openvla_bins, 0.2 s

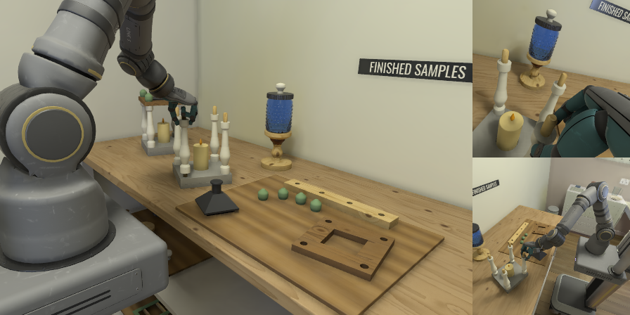R -139 -96 932, -10 73 68, 98 -4 18, 12, tips 12 23 104, 13 56 105, 6 38 53. Base. Camera 1199, 2 -95 -30

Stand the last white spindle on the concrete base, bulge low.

128 126 128 128 128 128 33 128 121 130 127 135 130 128 128 128 128 128 128
